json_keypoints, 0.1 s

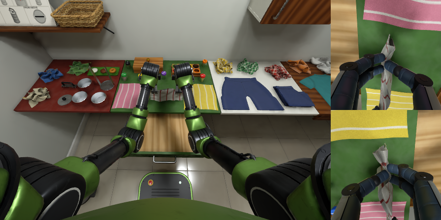R 668 -84 925, 0 0 -100, -100 0 0, 0, tips 0 -3 141, 12 10 144, -12 11 145. L 668 72 927, 0 0 -100, 100 0 0, 0, tips 0 6 141, 12 -10 145, -12 -9 144. Base. Head 0 57. Camera 105 0 1565, 54 0 -84, 0 -100 0
{"right": {"points": [667.5, -84.0, 1045.5, 677.8, -83.6, 925.5, 657.8, -83.6, 925.4], "thumb": [0.0, -3.1, 141.4], "index": [11.5, 9.8, 144.1], "middle": [-11.5, 10.5, 144.6]}, "left": {"points": [668.2, 72.3, 1046.7, 678.0, 72.3, 926.7, 658.0, 72.2, 926.7], "thumb": [0.0, 6.1, 140.8], "index": [11.5, -9.6, 145.0], "middle": [-11.5, -9.4, 144.4]}, "base": [0.0, 0.0, 0.000], "head": [0.001, 1.002]}

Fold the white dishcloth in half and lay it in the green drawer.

{"right": {"points": [667.9, -84.0, 1045.9, 678.1, -83.7, 925.9, 658.1, -83.6, 925.8], "thumb": [0.0, 11.9, 132.4], "index": [11.5, -2.4, 138.7], "middle": [-11.5, -2.9, 138.9]}, "left": {"points": [668.2, 72.4, 1046.9, 677.9, 72.3, 926.9, 657.9, 72.2, 927.0], "thumb": [0.0, -8.2, 133.4], "index": [11.5, 6.3, 137.6], "middle": [-11.5, 3.8, 138.5]}}
